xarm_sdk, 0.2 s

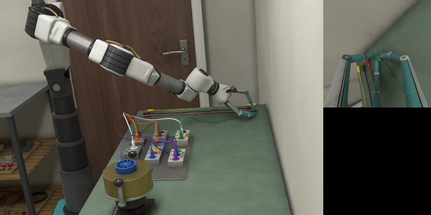R 837 -182 15, 74 20 -65, -62 -18 -76, 17, tips 0 -17 199, 11 7 198, -13 6 198. Base. Camera 516 -1955 664, -3 95 -31, 99 0 -11
arm.set_servo_cartesian([836.7, -182.3, 14.9, -130.2, -0.4, -74.5])
arm.set_gripper_position(81)
arm.move_thumb(0.0, -17.1, 199.5)
arm.move_index(11.0, 6.5, 198.5)
arm.move_middle(-13.1, 6.1, 198.3)
base.move(0.0, 0.0, 0.0)

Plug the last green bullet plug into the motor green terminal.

arm.set_servo_cartesian([827.1, -190.6, 28.3, -130.2, -0.4, -74.5])
arm.set_gripper_position(84)
arm.move_thumb(0.0, -17.2, 199.4)
arm.move_index(11.8, 8.1, 198.4)
arm.move_middle(-12.9, 6.3, 198.2)
base.move(0.1, -0.1, 0.0)
